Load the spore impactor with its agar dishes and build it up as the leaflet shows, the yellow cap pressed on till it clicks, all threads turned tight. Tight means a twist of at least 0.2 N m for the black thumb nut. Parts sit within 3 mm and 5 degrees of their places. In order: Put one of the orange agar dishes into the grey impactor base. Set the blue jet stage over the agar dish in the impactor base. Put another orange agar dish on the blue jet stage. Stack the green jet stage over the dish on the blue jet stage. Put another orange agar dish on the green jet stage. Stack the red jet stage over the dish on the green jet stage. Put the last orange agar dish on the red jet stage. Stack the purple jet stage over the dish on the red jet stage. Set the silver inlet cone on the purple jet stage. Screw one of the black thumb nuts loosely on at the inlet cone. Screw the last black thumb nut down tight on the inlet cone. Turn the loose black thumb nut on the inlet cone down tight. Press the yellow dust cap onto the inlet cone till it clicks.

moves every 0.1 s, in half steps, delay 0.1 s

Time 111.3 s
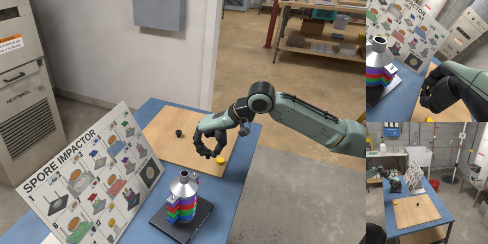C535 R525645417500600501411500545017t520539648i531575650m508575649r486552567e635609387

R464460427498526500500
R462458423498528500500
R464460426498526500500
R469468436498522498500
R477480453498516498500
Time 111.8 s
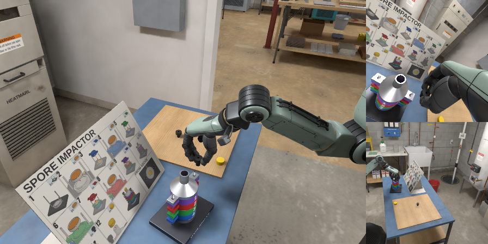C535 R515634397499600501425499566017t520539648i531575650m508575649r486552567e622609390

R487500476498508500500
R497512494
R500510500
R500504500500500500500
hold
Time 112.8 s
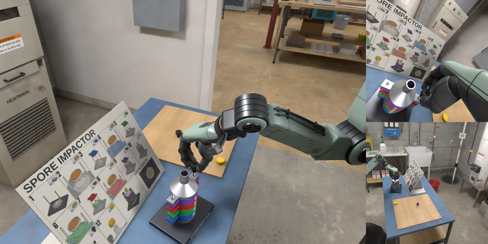C535 R513635391498600502429498570017t520539648i531575650m508575649r486552567e617609389

R500506500
R500506500
R500506500
hold
R502506500
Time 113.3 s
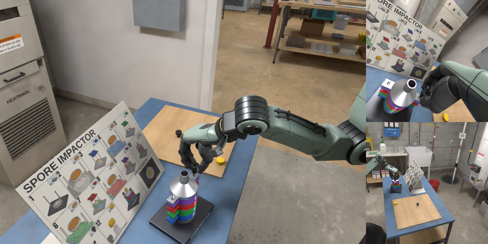C535 R513635391498600502429497570017t519539648i531575649m508575650r486552567e618609389

R500506500500500500500
hold
hold
R502500502
R502494502t502523492
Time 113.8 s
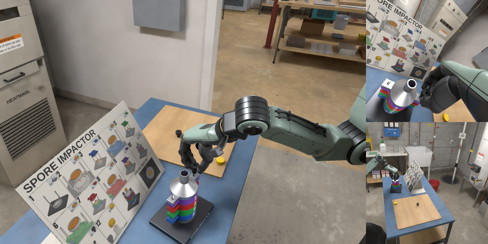C535 R513635391497600502429497570017t519539648i531574649m508575649r486552567e618609389

R500494500
hold
hold
R500500500
R500504500
R500506500
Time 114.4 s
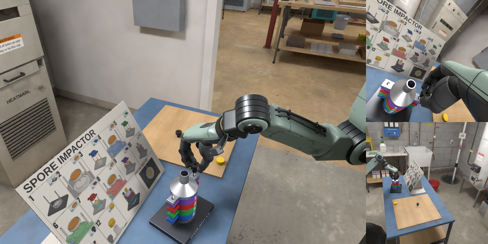C535 R513635391498600502429497570017t519539648i531575649m508575650r486552567e618609389

R500508500
R500506500
R500506500
hold
Rt503522492i498488496
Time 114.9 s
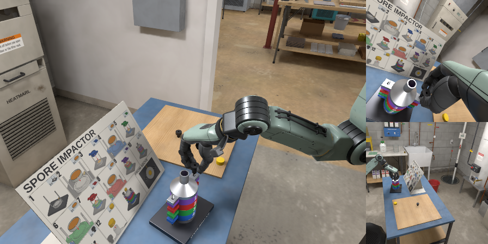C535 R513636391497600502429497570017t519539648i531574649m508575649r486552567e618609389

hold
hold
R500500502
R500494502
R500494500
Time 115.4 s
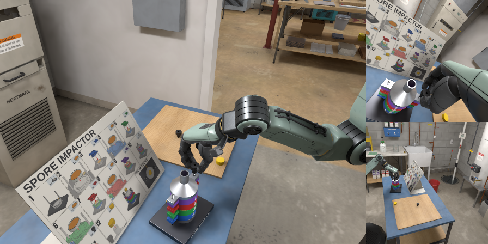C535 R513635391498600502429497570017t519539648i531575649m508575649r486552567e618609389

R500498500
hold
hold
hold
R500500500502500500500
R502498500
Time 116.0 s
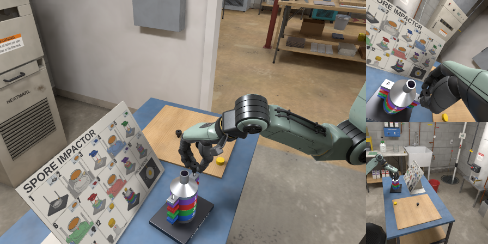C535 R513635391498600502429497570017t519539648i531575649m508575649r486552567e617609389

hold
R500500500
R500504500
R500506500
R500508500
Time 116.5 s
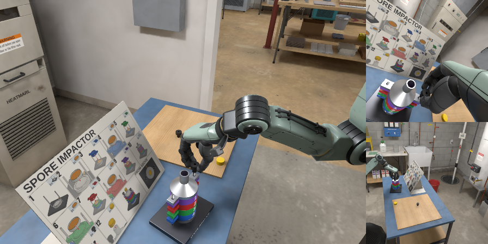C535 R513635391497600503429496570017t519539648i531575649m508575649r486552567e618609389

R500508500
hold
hold
hold
R500504500
R500508500
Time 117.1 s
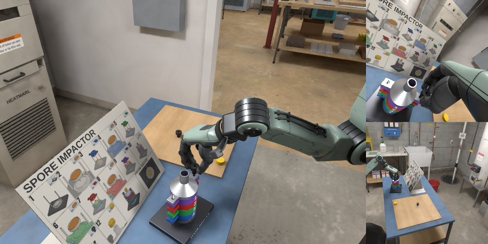C535 R513636391497600503429496570017t519539648i531575649m508575649r486552567e618609389

R500508500
R500508500
hold
Rt503522493m499488495
hold
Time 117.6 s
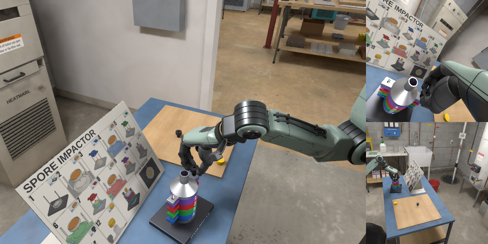C535 R513638391497600503429496570017t519539648i531575649m507575649r486552567e619609389

hold
Rt501511497i499494498m500494498
R500504500t500501500i500500501m501500500
Rt500499500i500501500m501501500
R502502500m500501500
Rt500499500i500501500m500501500
R500502500i500501500m500501500
Rt500496500i500504500m500504500
R502498504
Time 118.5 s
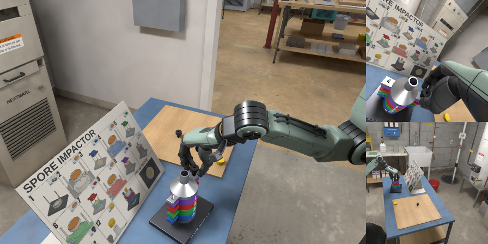C535 R513639391498600503429496570022t519536648i531578650m508577650r486552567e619609389

R503494528498500498500r500500501
R501494548494502495500i499500500r500498505
R490496521t500499500r500499506
R474498479r500498506
R462500460t502501500
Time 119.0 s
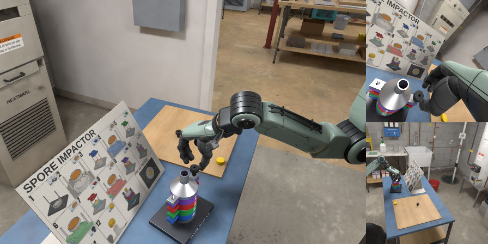C535 R512638397500600500429500571031t515531648i530580650m508581650r486551573e618609390

R459498457t507503500i501500500
R487500456t509509499r500499501
R525502459
R546500489t500501500r500499503
R542498521
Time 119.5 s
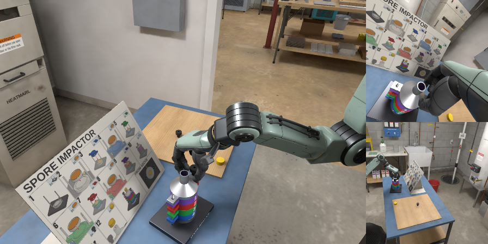C535 R510638386500600501429499571030t521533648i531580650m508584651r487549575e613609388

R520500532m499493498
R495500526m499489497r500500501
R488502513i499499500m500492498
Rm500499500r500500501
Rm500502501
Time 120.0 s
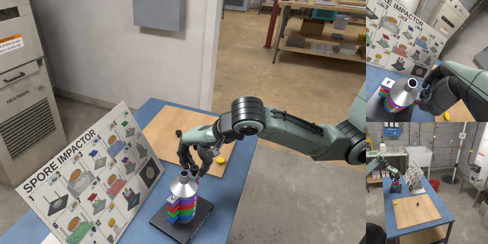C535 R512638392500600500429500571028t520532649i531580650m508578649r487549578e617609389

R502498502500500500500r500500501
Rr500500501
R500498500t499498500i500501500m500502500
R498488500t499495500i500504500m500505500
R498476504
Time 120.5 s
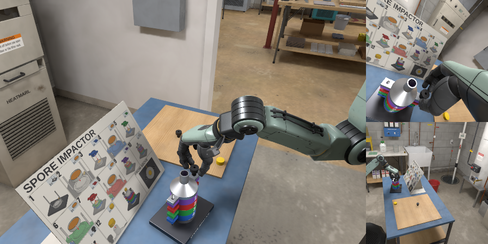C535 R512637392500600500429500571031t520531649i531581650m508581650r487548579e617609389

R498470522t500497500i500503500
R495474546500498500500
R490496571
R488522589500498500500
R487534597500496500500
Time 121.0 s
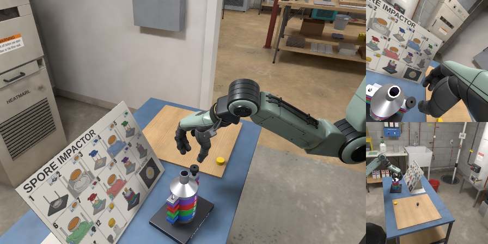C535 R511633404500600500428500570038t519527649i531585650m508585650r487549580e615609390

R487536597
R487536597502498500500
R487536597502498500500
R485536599502498502500
R485536599502498502500
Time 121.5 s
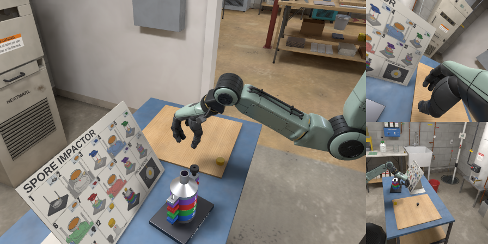C535 R507643430501600499426501568039t519527649i531585650m508585650r487549580e613609393

R487536597502496502500
R485534597
R485536599502498500500
R485536599502498500500
R487534597502498502500
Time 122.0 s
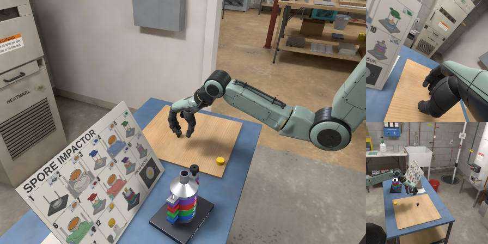C535 R503653457501600499424501565039t519527649i531585650m508585650r487549580e605607400

R487534593502498502500
R489534581502498500500
R491534561502498500500
R494532534
R497528510
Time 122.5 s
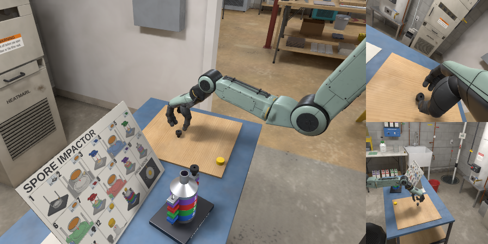C535 R500662479500600499423501564039t519527649i531585650m508585650r487549580e596603411

R500516500
hold
hold
hold
R498512500
